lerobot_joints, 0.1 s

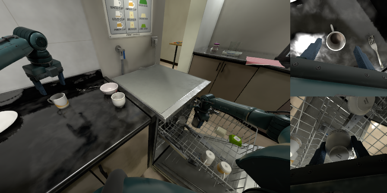R joints 49 63 -66 71 -103 73 113, 454 -488 659, -2 0 -100, 96 -29 -2, 62. L joints 98 32 -80 59 74 -105 84, 611 311 981, 12 22 -97, 87 -49 0, 83. Torso joints 283. Base. Head -14 37. Camera 114 -21 1225, 78 -19 -60, -24 -97 0
{"right_j1.pos": 49.0, "right_j2.pos": 63.4, "right_j3.pos": -65.5, "right_j4.pos": 71.5, "right_j5.pos": -102.7, "right_j6.pos": 73.4, "right_j7.pos": 113.1, "right_grip.pos": 56, "left_j1.pos": 98.4, "left_j2.pos": 32.4, "left_j3.pos": -80.3, "left_j4.pos": 58.6, "left_j5.pos": 74.0, "left_j6.pos": -104.7, "left_j7.pos": 83.6, "left_grip.pos": 76, "t1.pos": 283.2, "forward.pos": 0.0, "left.pos": 0.0, "turn_left.pos": 0.0, "pan.pos": -14.0, "tilt.pos": 36.9}

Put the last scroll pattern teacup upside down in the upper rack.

{"right_j1.pos": 48.8, "right_j2.pos": 58.6, "right_j3.pos": -67.2, "right_j4.pos": 64.4, "right_j5.pos": -103.2, "right_j6.pos": 69.9, "right_j7.pos": 111.0, "right_grip.pos": 51, "left_j1.pos": 97.6, "left_j2.pos": 32.5, "left_j3.pos": -80.7, "left_j4.pos": 58.5, "left_j5.pos": 73.3, "left_j6.pos": -104.0, "left_j7.pos": 83.4, "left_grip.pos": 76, "t1.pos": 282.9, "forward.pos": 0.1, "left.pos": 0.1, "turn_left.pos": 0.0, "pan.pos": -13.9, "tilt.pos": 36.9}
